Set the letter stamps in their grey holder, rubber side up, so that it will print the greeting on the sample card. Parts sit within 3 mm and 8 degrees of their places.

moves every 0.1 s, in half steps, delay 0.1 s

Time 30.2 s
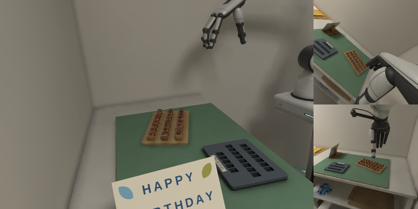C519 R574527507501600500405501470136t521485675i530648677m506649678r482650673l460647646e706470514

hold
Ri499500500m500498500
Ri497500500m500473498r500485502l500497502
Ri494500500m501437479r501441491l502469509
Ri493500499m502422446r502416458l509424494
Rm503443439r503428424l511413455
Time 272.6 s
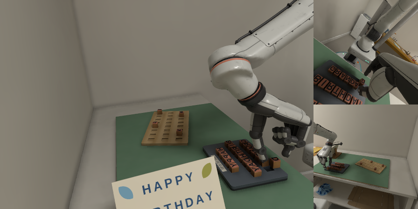C519 R573589388505600497598496517027t521532676i521599678m509562598r486557586l469556579e630492411

R484484500505500503500i500499500m499500503r500500506l500500502
R490490501m499500503l500500502
R497496501502500501500m500500503
Rm500500503r500500501l501500502
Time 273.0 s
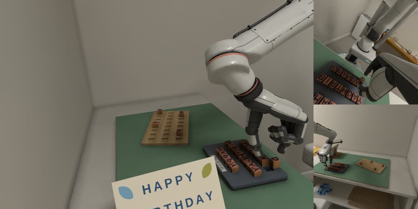C519 R570587388504600500598496517025t521534676i522599678m509562603r486557593l469556583e629493411

Rr500500501l501499501
Rm500500502l501499501
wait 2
R513508501500502500500t500504500i500495500
R522518501500506500500
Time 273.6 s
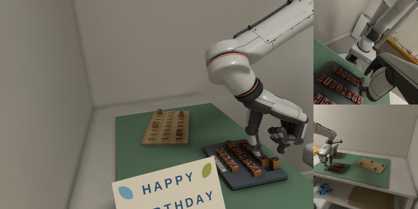C519 R570587388503600501598497517025t521534676i522599678m509562605r486557594l470555584e629493410

R520524502i500495500
R512522502t500503500i500495500
R509518500t500503500i500495500
R504510500i500495500
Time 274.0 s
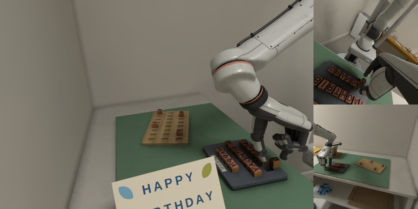C519 R574592388503600501599496515017t521538676i522593678m509562605r486557594l470555584e630492411

R501504503t500503500i500495500
R501502503t500503501i500495500
Rt500503501i500494500
Rt501504500i500494500
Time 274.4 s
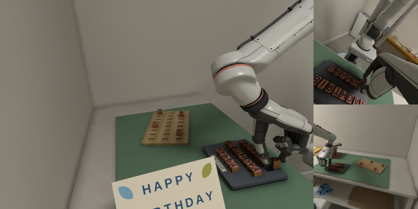C519 R574594387503600501599497515012t520541676i522588678m509562606r486557594l470555584e630492411

Rt501506500i501494500
Rt501507500
R501492503t501504499i501495498
R501482503t502510497i502488496m500500496r500501497l500501497
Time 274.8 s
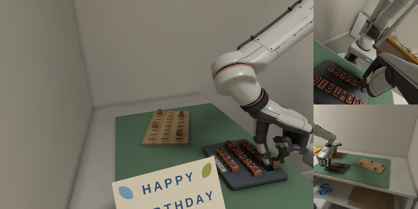C519 R574593387503600501599496515007t520545678i523583679m509562606r486557594l470555584e630492411

R498468499503500504500t502510496m500499495r500500496l501500496
R496458495506500506500t502509497i501491497r500500496l501501496
R492466489512498511500m500500495r500500496l501501496
R489482487518498517500t502511498i501490497m500500495r500500496
